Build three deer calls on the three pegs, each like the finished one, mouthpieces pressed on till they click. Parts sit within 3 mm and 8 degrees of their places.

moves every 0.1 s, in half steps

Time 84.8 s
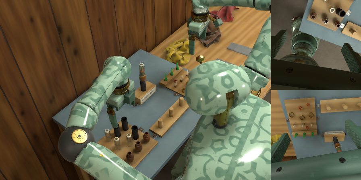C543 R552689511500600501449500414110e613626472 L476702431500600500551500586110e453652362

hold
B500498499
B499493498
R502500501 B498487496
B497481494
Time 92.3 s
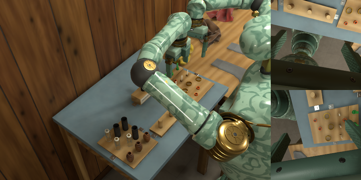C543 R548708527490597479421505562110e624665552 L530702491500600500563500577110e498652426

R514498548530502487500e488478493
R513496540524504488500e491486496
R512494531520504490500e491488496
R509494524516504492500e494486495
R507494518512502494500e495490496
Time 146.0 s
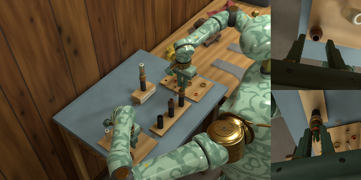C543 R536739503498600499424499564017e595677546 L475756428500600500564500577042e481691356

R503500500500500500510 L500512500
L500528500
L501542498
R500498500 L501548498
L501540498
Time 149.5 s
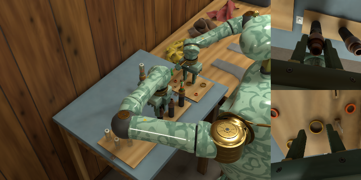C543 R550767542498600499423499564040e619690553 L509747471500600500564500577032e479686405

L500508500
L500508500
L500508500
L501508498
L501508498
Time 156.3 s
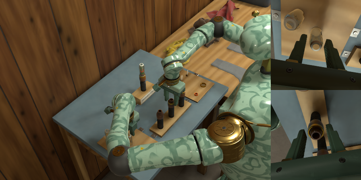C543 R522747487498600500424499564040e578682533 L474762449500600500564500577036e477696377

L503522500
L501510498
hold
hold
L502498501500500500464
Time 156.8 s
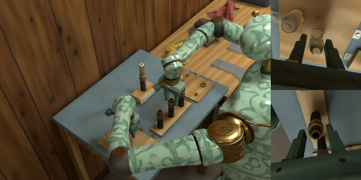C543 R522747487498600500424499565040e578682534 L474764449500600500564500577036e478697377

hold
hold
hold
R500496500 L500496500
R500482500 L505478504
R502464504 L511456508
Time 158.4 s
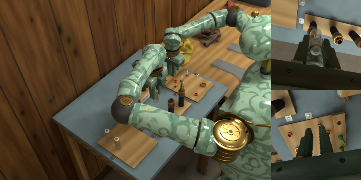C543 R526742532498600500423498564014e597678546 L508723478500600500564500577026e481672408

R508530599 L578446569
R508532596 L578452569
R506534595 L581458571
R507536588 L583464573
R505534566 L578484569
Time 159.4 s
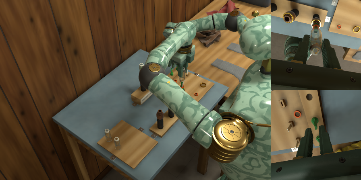C543 R529755560497600500423498564014e600685548 L537721503500600500564500577026e503666439

L500544500
L501536498
L501522498
hold
hold
hold
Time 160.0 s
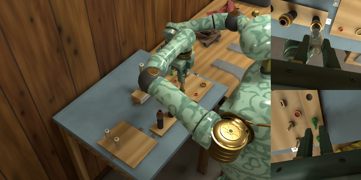C543 R529755560497600500423498564014e600685548 L537728503500600500564500577026e502671440

L501512498
L501524498
L500530500
L502528501502502501500
L503520500
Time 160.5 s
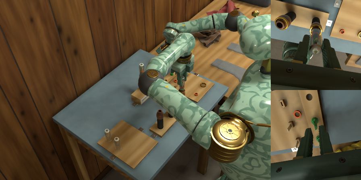C543 R529755560497600500423498564014e600685548 L537734503500600500564500577026e502675440

L501512498
L500508497
L501506498
L500508500
L500512500
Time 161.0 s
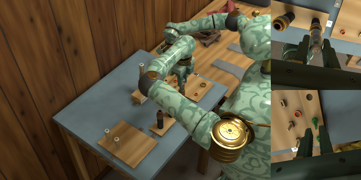C543 R529755560497600500423498564014e600685548 L537736503500600501564500577026e502676440

L501514498
L501514498
L500516500
L500518500
L500516500
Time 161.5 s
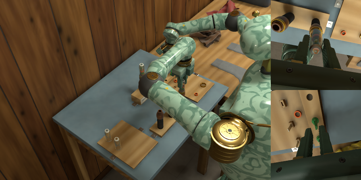C543 R529755560497600500423498564014e600685548 L537737503500600501564500577026e502677440

R500498500
hold
hold
R497518500 L500506500
R497534500 L500502500500500500510
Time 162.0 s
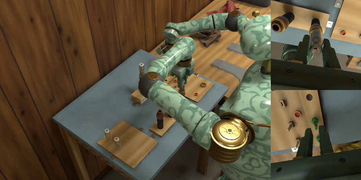C543 R528756560497600500423498564014e599686548 L537737503500600501564500577026e502677440

R498536499 L500500500
R500528500 L501500498
R501516498
hold
hold
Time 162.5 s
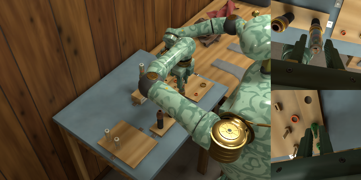C543 R528762560497600500423498564014e598689547 L537737503500600501564500576036e502677440

R500498500500500500486
hold
hold
R501500498
L500496500
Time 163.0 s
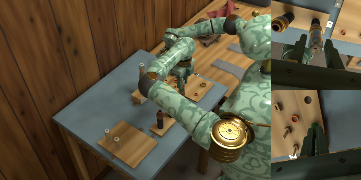C543 R528762560497600500423498564004e598689547 L537737503500600501564500577036e502677440

L500478500
R500496500 L500456497
R502482501 L495426496
R501464498 L484412491
R501436498 L453440472498498499500e472470464
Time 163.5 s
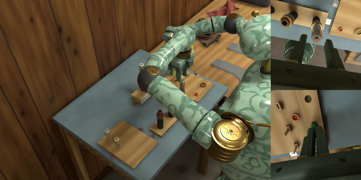C543 R528759560497600500423498564004e599687547 L535723503500600501565500576036e502668438

R502416494 L421482453e448500443
R498420463 L402512444e439518431
R494440428 L401526445e445528433
R494452408 L404530445
R495462401 L407532445
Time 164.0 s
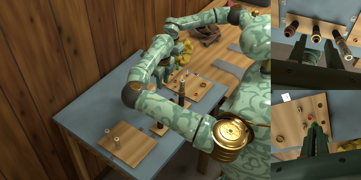C543 R527741548497600500423498564004e601677548 L512725490500600501564499577036e487672421

R493466397 L404536445
R492470394 L403538447
R493470397 L407538447
R493472397 L410538447500502500500
R493472397500500500500 L410538447
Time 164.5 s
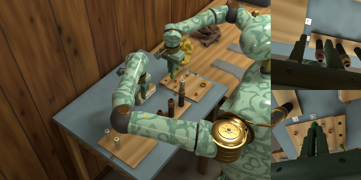C543 R525733521497600500423498564004e594672544 L486735476501600500564499577036e479681404

R492474394 L405540446e488540446
R494476395 L407542447
R494480395e451500465 L407544447
R494488405 L410544450
R493498422 L415542453
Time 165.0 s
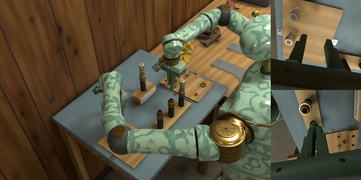C543 R523727493498600500423498564004e582670536 L461747462501600500565499576036e477690392

R496512452 L432536464
R500522480 L454526475
R502518497 L478514489
hold
L500498500
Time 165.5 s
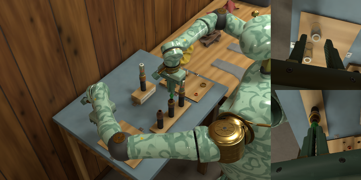C543 R522731487498600500423499564004e579673534 L450753456501600500564499576036e477694389

hold
hold
R498502499500502500500
R498506499500504500500
R501508498
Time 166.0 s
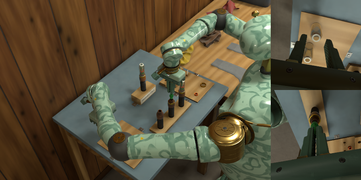C543 R522731487498600500424499565004e578673533 L450753456500600500564499577036e477694389

R500508500
R500508500
R501508498
R501508498
R500508500
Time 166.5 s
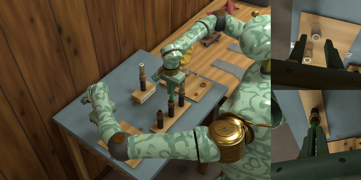C543 R522734487498600500424499565004e578674533 L450753456500600500564499577036e477694389

R502508501
R503508500
R501510498
R501508498
R500504500
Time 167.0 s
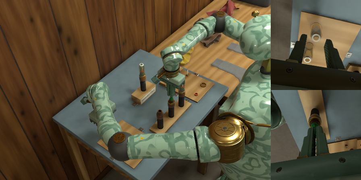C543 R522736487498600500424499565004e578676533 L450753456500600500564499577036e477694389

hold
hold
hold
R501500498502500501510
hold
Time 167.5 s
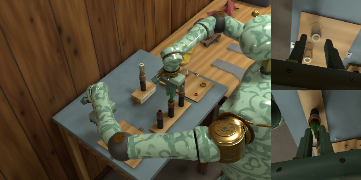C543 R522737487498600500424498565014e578676533 L450753456500600500564499577036e477694389

R501498498500500500500
hold
R502488501
R502468501
R504442505
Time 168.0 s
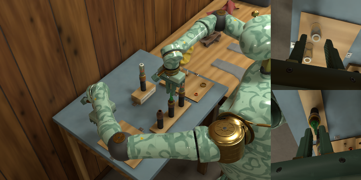C543 R522732487498600500424498565014e578674533 L450753456500600500564499577036e477694389

R506418512
R512424537
R524462571
R532504594
R533530602
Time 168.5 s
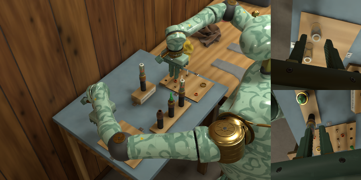C543 R527722503497600500424498565014e589666540 L450753456500600500564499577036e477694389

R531544596498500499500
R530552593
R529558592
R528560589
R527564588
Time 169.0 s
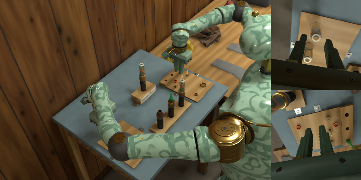C543 R535737528497600499424499565014e604674549 L450753456500600501564499577036e477694389

R526566585
R527572580
R525574576500498500500
R519568562
R513556540
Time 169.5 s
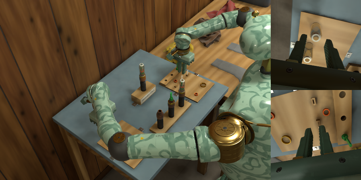C543 R541756548498600499423499564014e612683552 L450753457500600500564499577036e477694389

R507536520
R502516507
hold
hold
hold
R501506498
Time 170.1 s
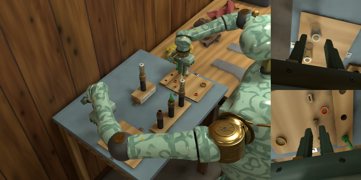C543 R541759549498600499424498564014e612686552 L450753456500600500564499577036e477694389

R501516498500498500500
R500518500
R500512500
R501506498
R501502498
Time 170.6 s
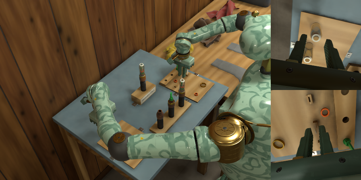C543 R541763549498600499423499564014e612688552 L450753456500600500564499577036e477694389

hold
R500498500502500501486
hold
hold
R501500498
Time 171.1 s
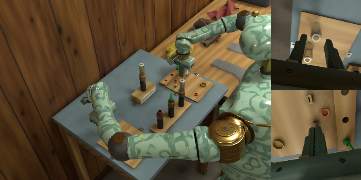C543 R541763549497600500423498564000e612688552 L450753456500600500564499577036e477694389

R501498498
R501482498
R501462498
R499436494
R498414486
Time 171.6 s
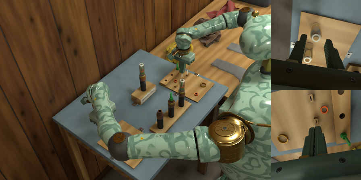C543 R541753548497600500423497564000e613684552 L450753456500600500564499577036e477694389

R493402472
R490404460
R485412444
R482420431
R479430422500502497500
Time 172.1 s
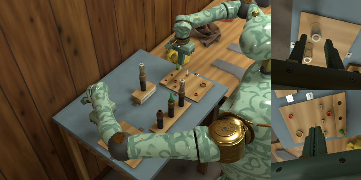C543 R538730535497600500423498564000e610672551 L450753456500600500564499577036e477694389

R477438415
R477448408
R475458406500500500500
R475464404
R473470400
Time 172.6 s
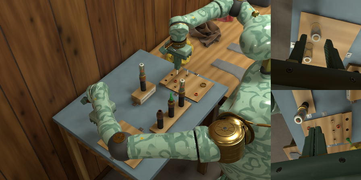C543 R531718510498600500423498564000e597664544 L450753456500600500564499577036e477694389

R473480400
R472486401e436498459
R476496412e443506459
R479508424500500503500
R488524456
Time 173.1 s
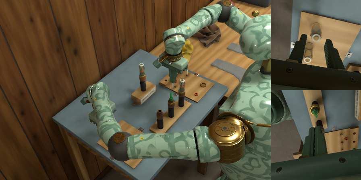C543 R524717487498600501423498564000e581663533 L450753456500600500564499577036e477694389

R498536483
R501542498
R500542500
R500540500
R501534498
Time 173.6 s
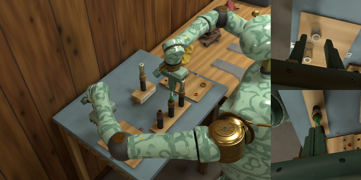C543 R523728486497600500424498564000e579670533 L450753456500600500564499577036e477694389

R500520500
hold
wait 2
R500500500
R498502503
R496502502
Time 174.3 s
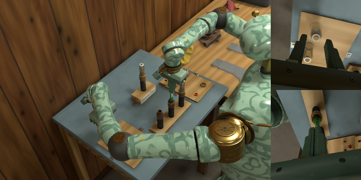C543 R523730486497600500423498564000e579671533 L450753456500600500564499577036e477694389

R497502500
R500502500
R503502500
R503502500
R500502500
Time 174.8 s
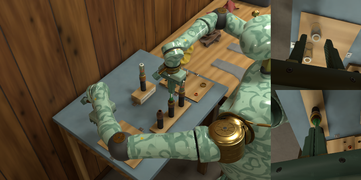C543 R523731486497600500423498564000e579672533 L450753456500600500564499577036e477694389

R500504500
hold
R503502500
R503502500
R501504498
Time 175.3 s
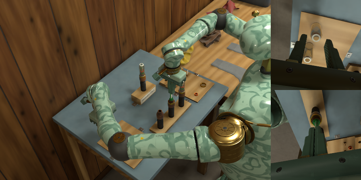C543 R523731486497600500423498564000e579672533 L450753456500600500564499577036e477694389

R501502498
R501502498
hold
hold
hold
